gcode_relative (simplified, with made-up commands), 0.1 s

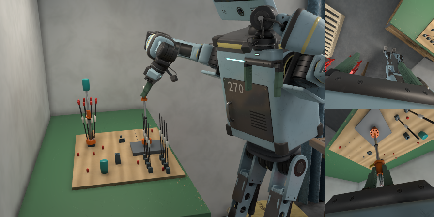R 394 -297 267, 37 -36 -86, 70 71 0, 17. L 322 333 378, 0 0 -100, 0 -100 0, 110. Base. Camera 1141 1167 625, -48 -84 -25, -86 50 -4

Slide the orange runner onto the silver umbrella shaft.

T1 G91 G1 X-0.1 Y-0.1 Z-13.6 A0.0 B0.0 C0.0 S7.7
